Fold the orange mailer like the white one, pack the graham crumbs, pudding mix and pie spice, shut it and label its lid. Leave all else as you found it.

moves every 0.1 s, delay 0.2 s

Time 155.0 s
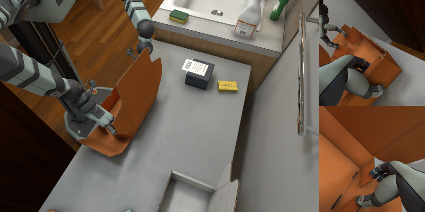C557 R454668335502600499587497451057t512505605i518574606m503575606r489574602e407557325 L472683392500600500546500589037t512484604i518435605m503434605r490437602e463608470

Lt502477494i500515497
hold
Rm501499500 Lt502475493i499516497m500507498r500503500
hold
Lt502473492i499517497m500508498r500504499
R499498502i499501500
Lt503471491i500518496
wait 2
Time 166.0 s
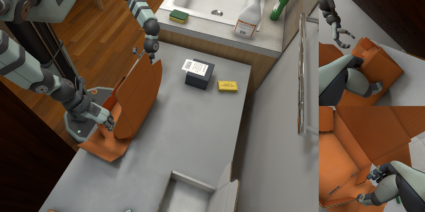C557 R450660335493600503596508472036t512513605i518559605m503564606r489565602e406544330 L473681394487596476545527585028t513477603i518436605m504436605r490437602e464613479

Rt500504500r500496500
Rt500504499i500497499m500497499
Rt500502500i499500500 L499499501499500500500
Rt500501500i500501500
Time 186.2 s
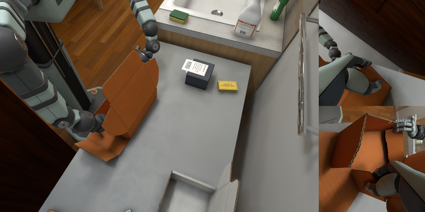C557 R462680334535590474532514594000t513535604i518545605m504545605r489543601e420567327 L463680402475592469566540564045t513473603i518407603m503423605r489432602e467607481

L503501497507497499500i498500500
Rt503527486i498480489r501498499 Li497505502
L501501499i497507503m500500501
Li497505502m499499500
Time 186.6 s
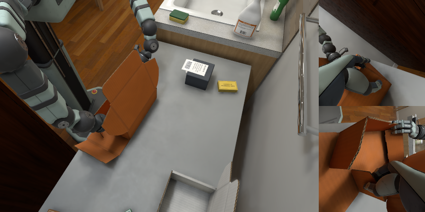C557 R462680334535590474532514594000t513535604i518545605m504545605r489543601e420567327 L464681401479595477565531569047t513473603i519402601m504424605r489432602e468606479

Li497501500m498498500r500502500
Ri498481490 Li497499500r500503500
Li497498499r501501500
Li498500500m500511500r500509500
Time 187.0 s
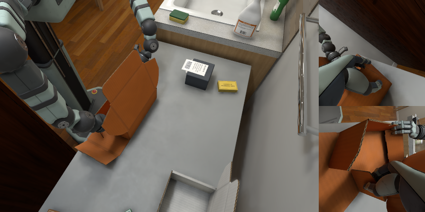C557 R462680334535590474532514594000t513535604i518545605m504545605r490543601e420567327 L464681401479595477565531569046t513473603i518406602m503423605r489432602e468606479

Li498502501m501511500
Lr500507500
Lt499498500i498502501r500503500
Lm500502500r500501500
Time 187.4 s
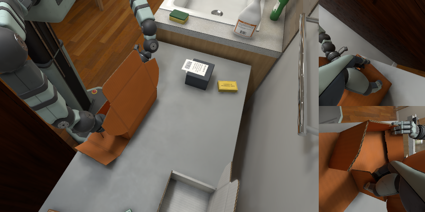C557 R462680334535590474532514594000t513535604i517545605m504545605r490543601e420567327 L464681400479595477565531569042t513473603i516405602m503432605r489438603e467606479

Li497502501
Lm500502500r500502500
hold
hold
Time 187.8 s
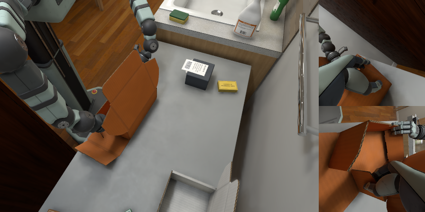C557 R462680334535590474532514594000t513535604i517545605m504545605r490543601e420567327 L464681401479595477565531569041t513473604i515406602m503433606r489438603e468606479

Lt499499500m501500499r500500499
Lt501486499i498503501m501508501r500509500
hold
Rt504527486m500497499r500499499
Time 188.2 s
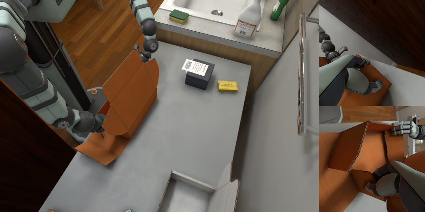C557 R462680334535590474532514594000t513535604i517545605m504545605r490543601e420567327 L464681401479595477565531569037t513471605i515407602m503436606r489440604e468605479

Lt500489497i497503501m500502500r500504499
Li497504501m500502500r500502499
hold
Lt500491497m501503500
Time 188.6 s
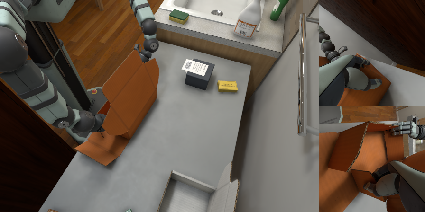C557 R462680334535590474532514594000t513535604i517545605m503545605r490543600e420567327 L465681401480595478565530569033t513469605i514408603m503439607r489443604e468605479

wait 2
L500501499
Rr499500500 L500501500r500504499
L500501500
L500501500
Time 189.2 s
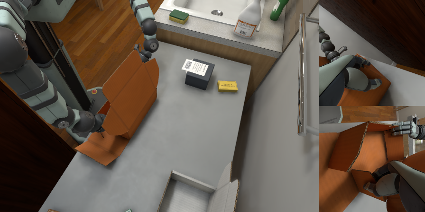C557 R462680334535590474532514594000t513535604i517545605m503545605r490544601e420567327 L465681401480595478565530569033t513469605i514408602m504439607r488444603e468605479

L501501501
hold
L501502501
hold
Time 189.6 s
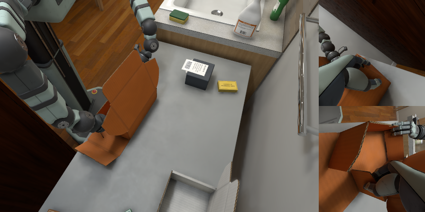C557 R462680334535590474532514594000t513535604i517545605m503545605r489544601e420567327 L465681401480595478565530569032t513468605i514408602m504440607r488444603e468605479

hold
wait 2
L500501500502499499500
L500501500504499497500
L500501500505499496500
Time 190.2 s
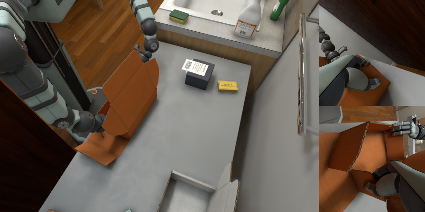C557 R462680334535590474532514594000t513535604i517545605m503545605r489544601e420567327 L465681401480595478565530569032t513468605i514408602m504439607r488444603e468605479

L500501499505499496500
L499501499505499496500
L499502499505499495500
L499502499505499495500
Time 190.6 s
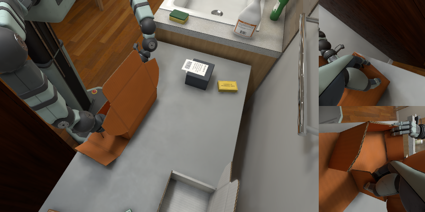C557 R462680334535590474532514594000t513535604i517545605m503545605r489544601e420567327 L465681401486598485566520572031t513467604i514408603m504440607r488444603e468603478

Rt502526486m500497498r501498500 L499502499506499495500
L499502498506499495500i498501500
L499502498506499496500
L499502499504499497500
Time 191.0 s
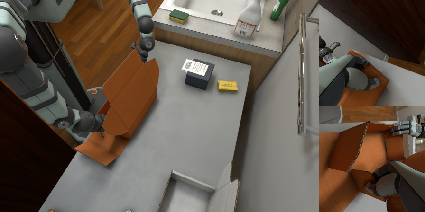C557 R462680334535590474532514594000t512535604i517545605m503545604r489543601e420567327 L465681401493599491567511573030t513467604i514409603m504440607r488445603e469600477

hold
hold
hold
hold
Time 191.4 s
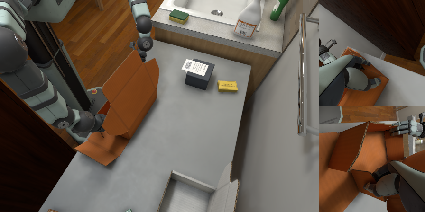C557 R462680334535590474532514594000t512535604i517545605m503545604r490543601e420567327 L465681401495600494567508574030t513467604i514409603m503440607r488445603e469599476

R499503499t501514495i500490496m500498500
R499501499t500499500i500499500m500499500r500499500e498500499
Ri500501500m500501500r500501500
R498500501
R493495503t500501500i500501500m500502500r500502500
R489488506t500500499i500501500m500502500r500502500
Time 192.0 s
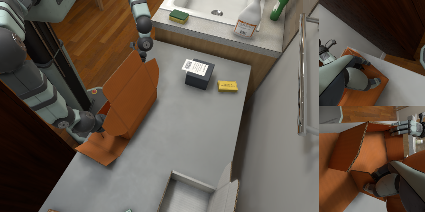C557 R462680334534590474532515594001t512532605i518546605m503546604r490544601e419567327 L465681401495600494567508574030t513467604i514409603m504440607r488445603e469599476

R488481510502503498500t500496499i499505500m500505500r500506500
R488477512506507496500t501491499i500508500m500507500r500508500 L499502501
R489476514509511494500t501490500m500506501r500508501
R492477517510512493500t501494500i500503500
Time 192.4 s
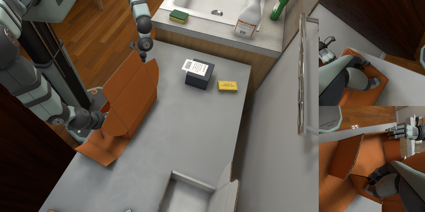C557 R457673337536590476537510592010t512528604i517551605m503551604r490550601e414560326 L465681401495600494567508574030t513467604i514408603m503440607r488445603e469599476

R501482524510510496500t500499500
R511488531510507499500
R518492536510506500500t500501501
R520494538510506500500e502511498
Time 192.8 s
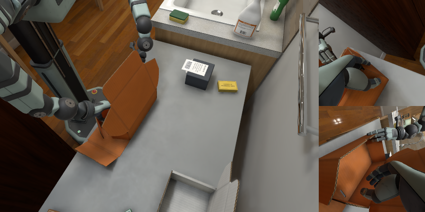C557 R457665348538591484551494586018t513523604i517554605m503554605r490554602e409558325 L465681401495600494567508574030t513467604i514408603m503440607r488445603e469599476

R520495538510505500500
R521495538510505499500
R521496538509504500500
R521497537506503500500
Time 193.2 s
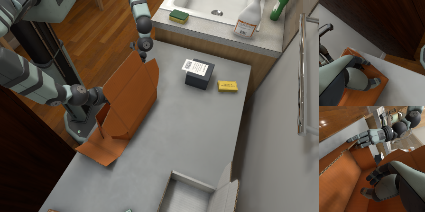C557 R467663365537593495558480579017t513524605i517554605m503554605r490554602e411563324 L465681401495600494567508574030t513467604i514408603m503440607r488445603e469599476

R523498538503502500500
R523500537
R523505534
R520509529
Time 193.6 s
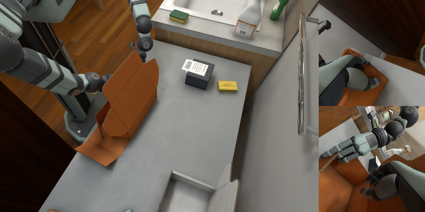C557 R477663381537593500561476576017t513524605i517554605m503554605r490554602e424566329 L465681401495600494567508574030t513467604i514408603m503440607r488445603e469599476

R512507518
hold
hold
hold
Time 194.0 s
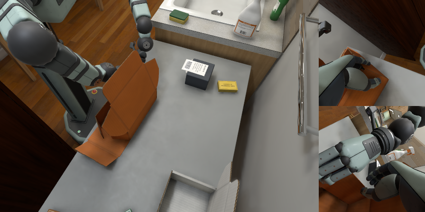C557 R483666390537593500561476576017t513524605i517554605m503554605r490554602e433570335 L465681401495600494567508574030t513467604i514408602m503440607r488445603e469599476

hold
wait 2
R500500500
hold
hold
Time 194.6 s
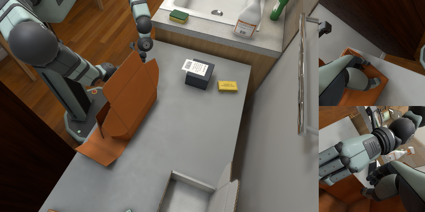C557 R483666389537593500560476576017t513524605i517554605m503554605r490554602e433570335 L465681401495600494567508574030t513467604i514408602m503440607r488445603e469599476

hold
R499500500t500505500i500497500m501496500r500496500
R498501500t500506500i500496500m501495500r500495500
R498501500t500506500i500496500m500495500r500495500
R498501499500499500500t500506500i500495500m500495500r500495500
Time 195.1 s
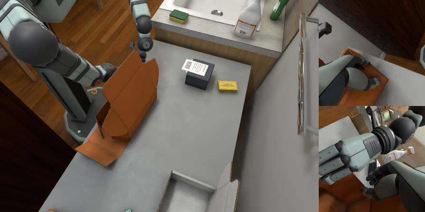C557 R483666389537593500560476576011t513527605i517552605m504551605r490551602e433570335 L465681401495600494567508574030t513467604i514408602m503440607r488445603e469599476

Rt500506500i500495500m500495500r500495500
R499501500t500506500i500495500m500495500r500494500
R499503500i500495500m500495500r500495500
R499504500t500502499m500499499
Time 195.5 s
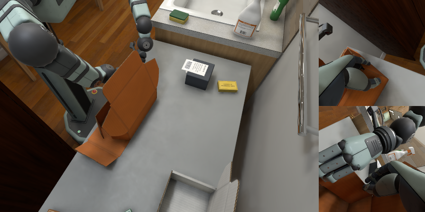C557 R482667388537593500560476576000t513535605i517546605m503544606r489544603e433570335 L465681401495600494567508574030t513467604i514408602m503440607r488445603e469599476

R499503500t501510496i500495498m500497498
R499503501t502519492i500490495m500495497
R499504500t502522490i499488494m500494497
R498506500t501512495i499493497m500497499
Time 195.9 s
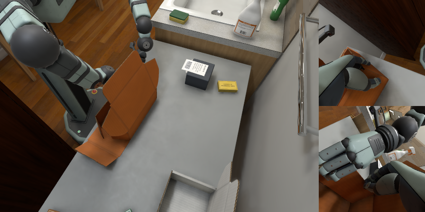C557 R483668388537593500560476576000t513538604i518544605m503542604r489542602e433571335 L465681401495600494567508574030t513467604i514408602m503440607r488445603e469599476

R498508500t501502500i500498500m501500501
R499509499t501501500
Rt501502499i501499500m500499500
Ri501500500
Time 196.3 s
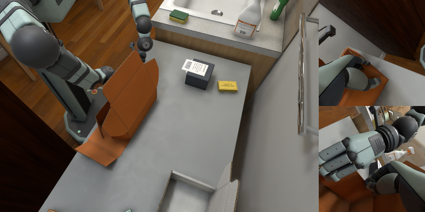C557 R483668388538592501559474576000t512537605i517543605m504542605r489542602e433572335 L465681401495600494567507574029t513466604i514408602m503440607r488446603e469599476

Rt500503498
Rt500504498
hold
hold
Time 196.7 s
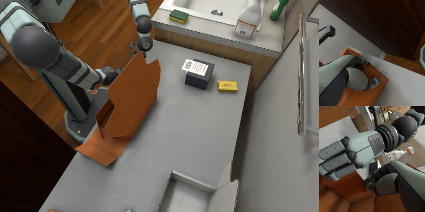C557 R483668388538592501560474576000t512536604i518543605m503541605r489542602e433572335 L465681401495600494567507574029t513466604i514408602m503441607r488446603e469599476

hold
Rt500503499 Lt500495499m500501498r501501499
Ri501501501 Lt501489496m500509499r502512495
Lt501487495
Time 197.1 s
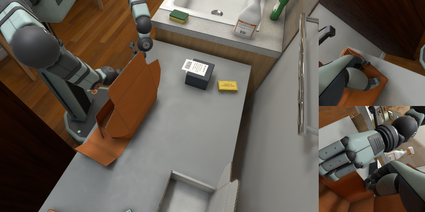C557 R483668388538592501560474576000t512536604i518543605m503541605r489542602e433572335 L465681401495600494567507574029t512466604i514408602m503441607r489446603e469599476

Lm500506500r501509497
Ri500502500 Lt502486495i498503501m500501500r500505498
Lt502485494m500502500r500505498
Rt500503498i501503500 Lt502485494m500504500
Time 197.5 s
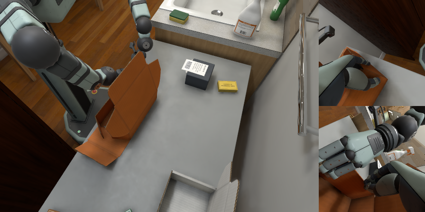C557 R483668388538592501560475576000t512536604i518542605m503541605r489542602e433572335 L465681401495600495567507574025t512465604i514408602m503446607r489451601e469599476

hold
R497508500
hold
hold
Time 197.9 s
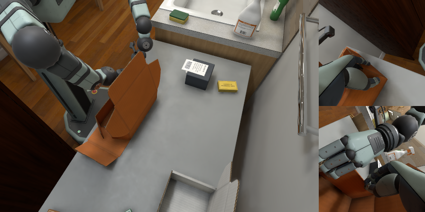C557 R483668388538592501560475576000t512536603i518543604m503541605r489542602e433572335 L465681401496600495567507574024t512464604i513408602m503447608r489451601e469599476

hold
hold
hold
hold
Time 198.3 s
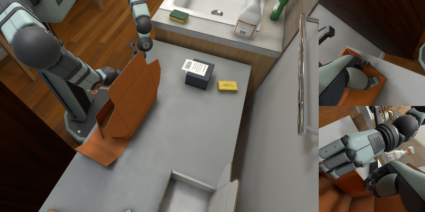C557 R483669388538592501560475576000t512536603i518543604m503541605r489542602e433573335 L465681401496600495567506574023t512464604i513408602m503448608r489452601e469599476

Lt500498499i499502501m500504499
L499501500m500505499
Lt500498499m500506498
Lt500496498m500506498
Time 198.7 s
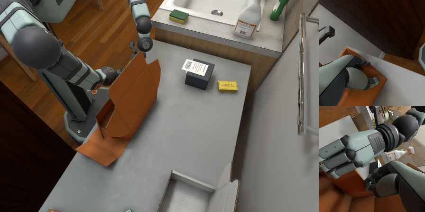C557 R483669388538592501560475576000t512536603i518543604m503541605r489542602e433573335 L465682401496600495567507574024t512466604i513408603m503449608r489453601e469599476

Lt501493498
Lt501492497i498501500m501506498
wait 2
R496509501
hold
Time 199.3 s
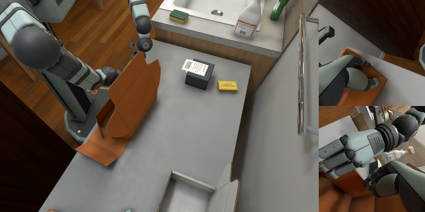C557 R483669388538592501560475576000t512536603i518543604m503541605r489542602e433573335 L465682401495600495567507574023t512466604i513409603m503450608r489453600e469600476

R496510501
hold
hold
hold
